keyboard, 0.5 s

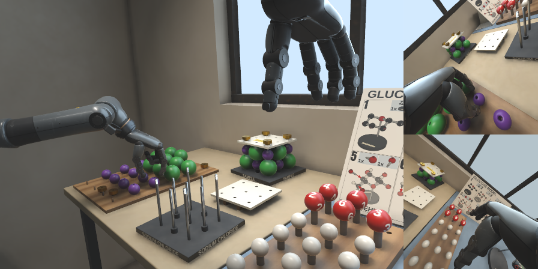R 127 37 380, 0 100 0, 80 0 60, 96, tips 17 -13 122, 29 106 123, 6 107 125, -18 107 121. L -169 272 819, 0 100 -1, -96 0 -27, 22, tips 17 -20 124, 26 -73 125, 6 -44 75, -13 -40 67. Base. Camera 329, -2 20 98, 100 8 0

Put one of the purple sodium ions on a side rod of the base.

L> d1 f24 w2 x22 thumb 0 -6 0 index -1 6 0
